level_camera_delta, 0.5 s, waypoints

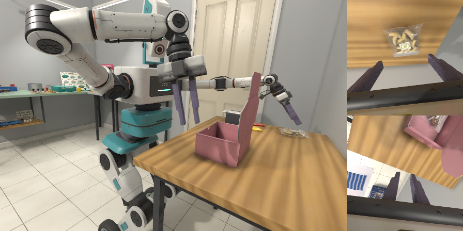R 52 119 447, 21 97 -15, 93 -24 -26, 29. L 682 202 866, 53 81 -27, 45 1 89, 128. Base. Camera 1090, 1 24 97, 100 -5 0

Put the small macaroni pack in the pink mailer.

R500500500 L511507498499503496500 B500500500
